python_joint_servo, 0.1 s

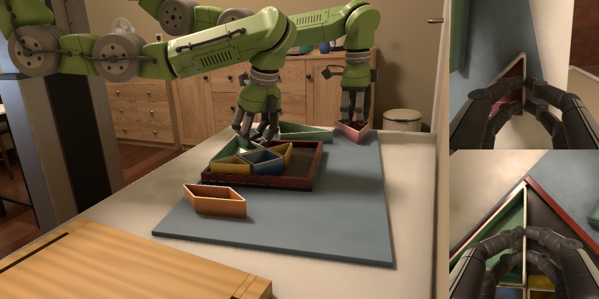R joints -24 18 51 32 132 149 89, 497 41 54, -28 10 -95, 53 84 -7, 0, tips 18 -6 146, 18 8 145, -18 7 145, -18 -6 146. L joints 9 48 16 31 140 117 37, 675 297 46, 0 0 -100, 8 100 0, 0, tips 19 6 146, 18 -7 146, -18 -7 146, -18 6 146. Torso joints 633. Base. Camera 858 -658 318, -50 80 -33, 86 50 -9
right.servo_j([-0.414, 0.321, 0.888, 0.551, 2.300, 2.598, 1.560])
right.gripper.move(0.000)
right.move_thumb(0.018, -0.006, 0.146)
right.move_index(0.018, 0.008, 0.145)
right.move_middle(-0.018, 0.007, 0.145)
right.move_ring(-0.018, -0.006, 0.146)
left.servo_j([0.163, 0.844, 0.283, 0.537, 2.451, 2.043, 0.641])
left.gripper.move(0.000)
left.move_thumb(0.019, 0.006, 0.146)
left.move_index(0.018, -0.007, 0.146)
left.move_middle(-0.018, -0.007, 0.146)
left.move_ring(-0.018, 0.006, 0.146)
torso.move(0.633)
base.move(0.000, 0.000, 0.000)

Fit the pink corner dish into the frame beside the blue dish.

right.servo_j([-0.415, 0.323, 0.883, 0.553, 2.301, 2.596, 1.563])
right.move_thumb(0.018, -0.006, 0.145)
right.move_index(0.018, 0.009, 0.145)
right.move_middle(-0.018, 0.008, 0.145)
right.move_ring(-0.018, -0.007, 0.146)
left.servo_j([0.163, 0.843, 0.282, 0.538, 2.452, 2.043, 0.642])
left.move_thumb(0.019, -0.027, 0.122)
left.move_index(0.018, 0.038, 0.108)
left.move_middle(-0.018, 0.037, 0.109)
left.move_ring(-0.018, -0.036, 0.110)
